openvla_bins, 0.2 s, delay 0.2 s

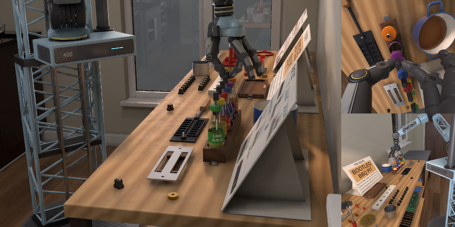R 183 -135 1599, 9 96 25, 83 6 -56, 9, tips 0 -18 175, 30 94 176, 0 15 177, -30 95 176. Base. Camera 546, -3 -95 -30

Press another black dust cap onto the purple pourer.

128 128 128 128 128 128 20 128 128 128 128 128 128 128 129 128 128 128 128 128 128 128
